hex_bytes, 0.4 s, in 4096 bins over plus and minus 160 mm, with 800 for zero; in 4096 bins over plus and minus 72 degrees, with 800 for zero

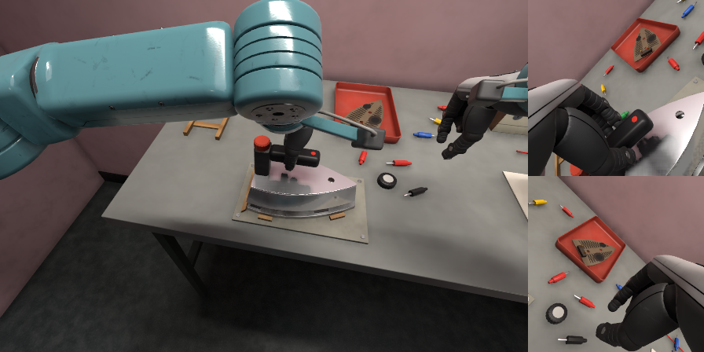R 286 270 287, 0 100 0, 20 0 98, 10, tips 15 29 125, 16 65 126, 6 43 74. L 46 290 281, -2 100 0, -23 0 -97, 19, tips 15 -28 124, 22 -63 125, 4 -63 125. Base. Camera 1206, 0 77 63, 100 0 0

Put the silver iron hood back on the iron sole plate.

800800800800800800E7080080080080080080080080080080480587C800800800F28800800800800800800800800800800800800
